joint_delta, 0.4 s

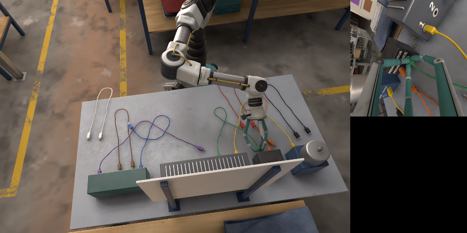R joints -48 100 52 101 -139 72 86, 619 -651 61, 46 -64 -61, -35 50 -79, 9, tips 0 -2 194, 12 7 198, -14 8 199. Torso joints 220. Base. Camera 506 -1121 1039, -27 40 -87, 88 47 -6

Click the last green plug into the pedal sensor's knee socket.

R509497502508503511495519t500483504i505503501m495503501 B500500500
